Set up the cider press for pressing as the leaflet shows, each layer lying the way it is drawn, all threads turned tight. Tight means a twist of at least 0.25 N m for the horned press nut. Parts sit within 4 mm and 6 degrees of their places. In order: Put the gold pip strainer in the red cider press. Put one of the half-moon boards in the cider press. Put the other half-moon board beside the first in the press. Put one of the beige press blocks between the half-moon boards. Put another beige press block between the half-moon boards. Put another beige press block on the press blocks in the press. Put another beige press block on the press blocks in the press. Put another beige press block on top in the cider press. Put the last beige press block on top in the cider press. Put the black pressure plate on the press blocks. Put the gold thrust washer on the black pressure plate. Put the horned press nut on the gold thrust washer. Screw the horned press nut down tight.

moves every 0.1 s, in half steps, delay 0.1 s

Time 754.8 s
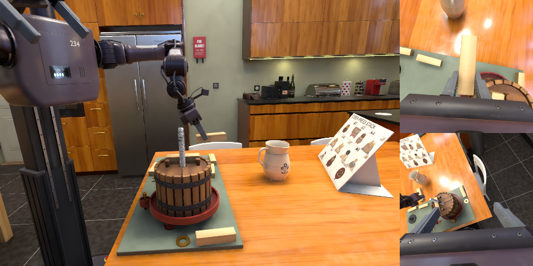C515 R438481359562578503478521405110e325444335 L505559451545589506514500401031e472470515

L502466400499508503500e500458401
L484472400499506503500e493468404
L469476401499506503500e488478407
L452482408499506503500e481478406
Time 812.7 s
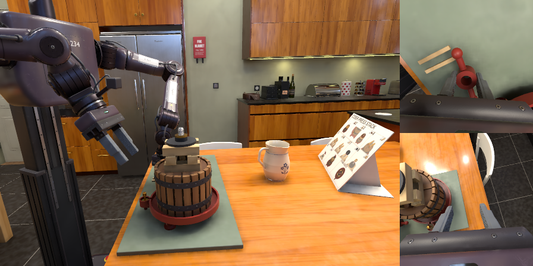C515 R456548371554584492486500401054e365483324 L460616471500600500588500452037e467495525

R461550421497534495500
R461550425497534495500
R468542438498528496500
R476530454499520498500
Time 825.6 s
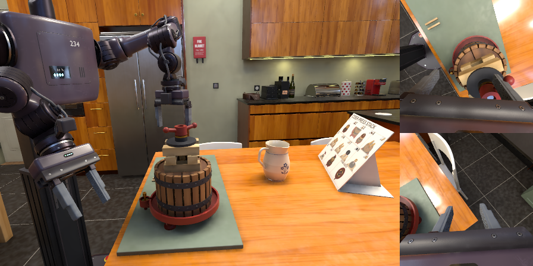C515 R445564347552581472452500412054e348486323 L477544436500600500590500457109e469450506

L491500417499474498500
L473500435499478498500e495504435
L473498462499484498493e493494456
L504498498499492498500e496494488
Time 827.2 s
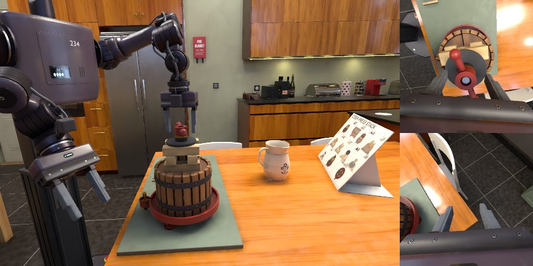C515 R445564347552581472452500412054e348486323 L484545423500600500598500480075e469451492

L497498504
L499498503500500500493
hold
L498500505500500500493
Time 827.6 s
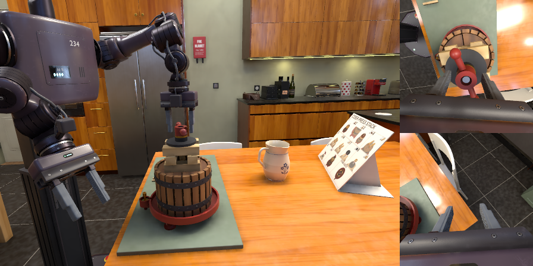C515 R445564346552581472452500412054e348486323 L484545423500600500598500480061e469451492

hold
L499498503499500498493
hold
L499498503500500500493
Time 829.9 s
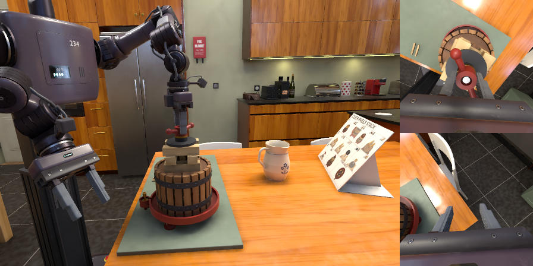C515 R445564346552581472452500412054e348486323 L484545423500600500540500408037e467446490

hold
hold
L499500503500506500523
hold
hold
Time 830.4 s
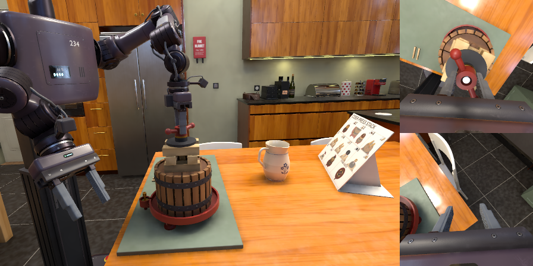C515 R445564347552581472452500412054e348486323 L484545423500600500536500407037e467445490

hold
hold
hold
L497494504
L497476504e493486499
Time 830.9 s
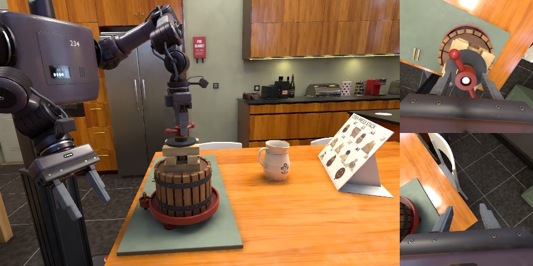C515 R445564346552581472452500412054e348486323 L484545423500600500534500406060e467445490

L498452505e486472503
L499430512500506496500
L500418518503514492500
L500428527504522487500
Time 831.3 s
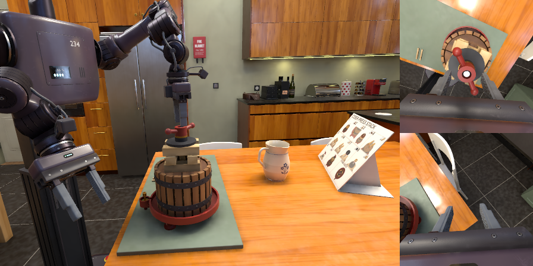C515 R445564346552581472452500412054e348486323 L484536423501600500532500405060e464439492

L501448536505528484500
L501470545504530482500
L503484548502530483500
L503496550502528481500
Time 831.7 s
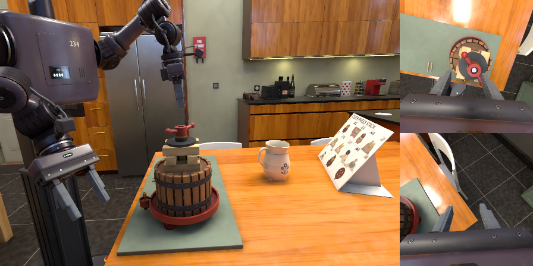C515 R445564346552581472452500412054e348486323 L484524430514599502513500401060e459431499

L504502552502528481500e487490549
L503508553500530482500e491500556
L501512554498530483500e501522572
L502514555497530481500e502532578
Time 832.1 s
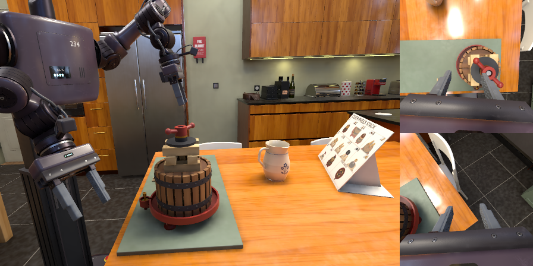C515 R445564347552581472452500412054e348486323 L486524441527596497490500400060e456429512

L503518557497530481500e499542584
L502520555495528482500e498562591
L502520551494526485500e494576593
L502514539496520488500e490566577
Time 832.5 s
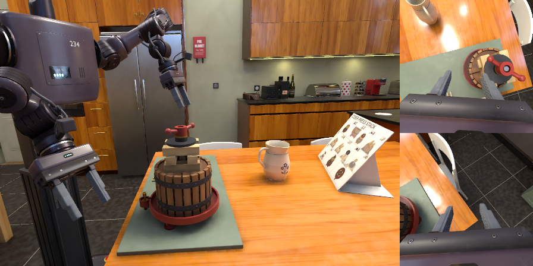C515 R445564347552581472452500412054e348486323 L486528453539591487468500405060e456439531

L500510527498512492500e491546548
L498504513498506496500
hold
hold
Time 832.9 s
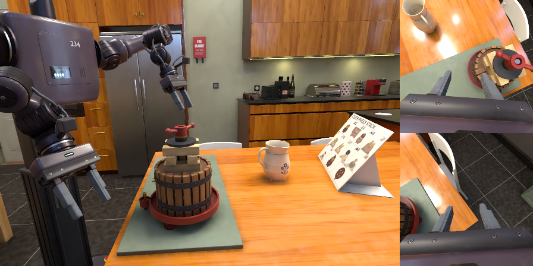C515 R445564347552581472452500412054e348486323 L487531459542588480457500410060e454450544

hold
L499498503
hold
hold
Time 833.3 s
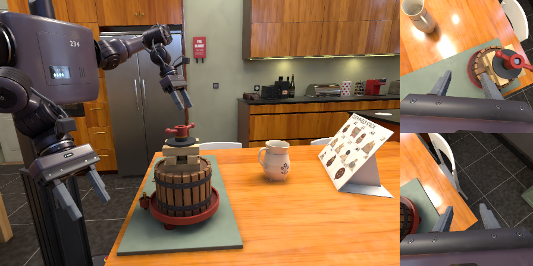C515 R445564347552581472452500412054e348486323 L487530459542589480457500410060e454450544

hold
hold
hold
hold
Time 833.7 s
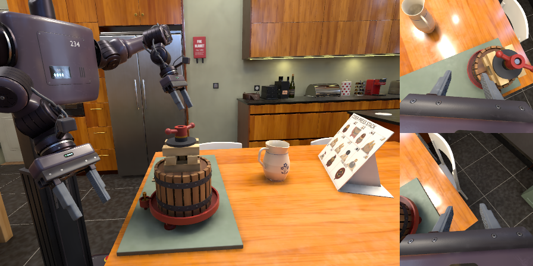C515 R445564347552581472452500412054e348486323 L487530459542589480458500409060e454450544

hold
hold
hold
hold
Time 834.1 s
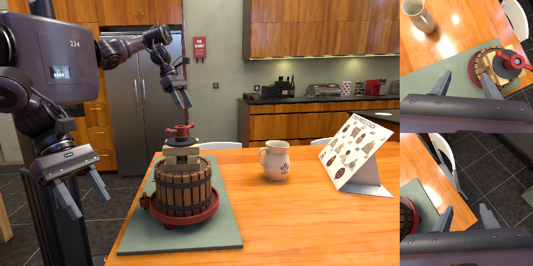C515 R445564347552581472452500412054e348486323 L487530459542589480458500409060e454450544

done
